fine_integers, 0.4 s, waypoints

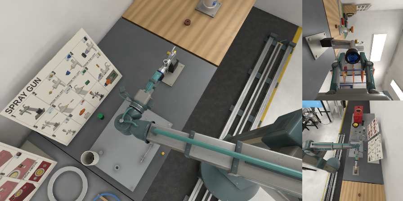R 115 -661 163, -98 -22 0, 0 0 100, 41. Base. Camera 365 -447 856, -23 -22 -95, -70 71 0
11492,-66129,16344,13038,-10404,-10445,4100,0,0,0

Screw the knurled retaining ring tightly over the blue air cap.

11139,-66263,16343,13039,-10401,-10448,3123,6,4,-4
